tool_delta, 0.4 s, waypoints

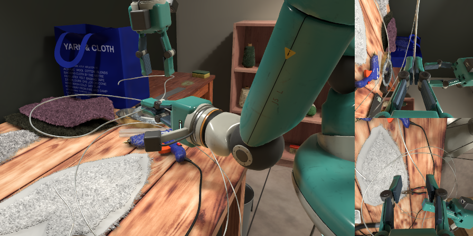R -47 138 637, 8 99 7, 90 -4 -44, 44. L -56 188 531, -69 1 72, 1 -100 2, 1. Camera 446, -1 37 93, 100 2 0

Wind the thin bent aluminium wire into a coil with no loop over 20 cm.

R563489511499494489500 L500500500500500500499
